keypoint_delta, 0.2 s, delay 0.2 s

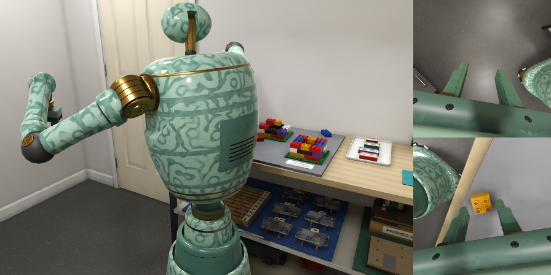R -76 517 1450, 1 100 1, -15 -1 99, 45. L -618 404 1136, -18 97 18, 98 17 7, 45. Base. Camera 571, 0 35 94, 100 1 0

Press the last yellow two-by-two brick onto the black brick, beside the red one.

R501520500500501500499501500 L500500500 B500500500
